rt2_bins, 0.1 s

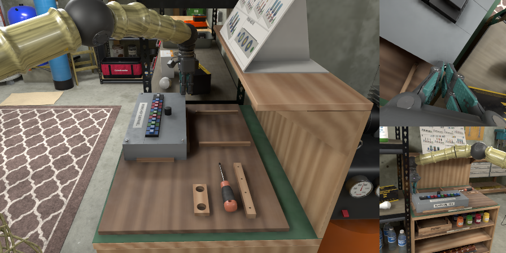R 947 158 96, 0 1 -100, 18 98 1, 7. Camera 472 -843 558, 38 77 -50, 90 -44 1

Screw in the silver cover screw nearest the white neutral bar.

0 127 126 128 127 127 88 255
